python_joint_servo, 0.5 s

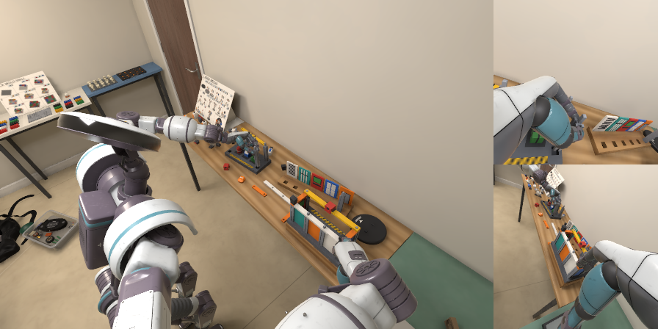R joints 72 122 -49 116 141 -57 -56, 431 -568 344, 0 0 -100, 71 70 0, 119, tips 21 -14 152, 30 130 154, 6 130 154. L joints 90 70 -82 114 49 -14 99, 724 194 156, 15 -84 -51, -98 -19 2, 4, tips 21 -40 153, 24 -73 155, 9 -56 78. Torso joints 441. Camera 105 -689 1065, 39 62 -68, 78 -61 -11
right.servo_j([1.253, 2.132, -0.860, 2.017, 2.455, -0.988, -0.982])
right.gripper.move(0.119)
right.move_thumb(0.021, -0.014, 0.152)
right.move_index(0.030, 0.130, 0.154)
right.move_middle(0.006, 0.130, 0.154)
left.servo_j([1.563, 1.226, -1.426, 1.996, 0.849, -0.252, 1.727])
left.gripper.move(0.004)
left.move_thumb(0.021, -0.040, 0.153)
left.move_index(0.024, -0.073, 0.155)
left.move_middle(0.009, -0.056, 0.078)
torso.move(0.441)

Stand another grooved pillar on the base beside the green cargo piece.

right.move_middle(0.006, 0.130, 0.155)
left.servo_j([1.537, 1.223, -1.403, 2.001, 0.832, -0.285, 1.772])
left.gripper.move(0.000)
left.move_thumb(0.026, -0.065, 0.145)
left.move_index(0.028, -0.049, 0.145)
